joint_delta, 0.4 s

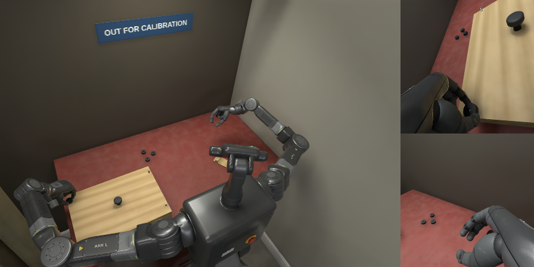R joints 70 67 -56 86 116 -59 7, 523 -293 1092, -10 64 -76, 96 25 9, 22, tips 15 28 125, 24 66 125, 6 66 126, -10 41 66, -21 39 60. L joints 66 71 -61 64 116 -78 -73, 468 497 961, 0 0 -100, -50 87 0, 9, tips 21 -31 123, 15 -64 124, 7 -45 63, -10 -43 56, -22 -41 51. Torso joints 319. Base. Camera -318 369 2026, 59 -41 -69, -49 -87 9

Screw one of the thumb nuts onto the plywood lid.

R500500500500500500500499t500500499i500500500m500500499r500500499l501500499 L501498500497499495496491t488468485i506533483m500500500r500501500l500500500 B500500500
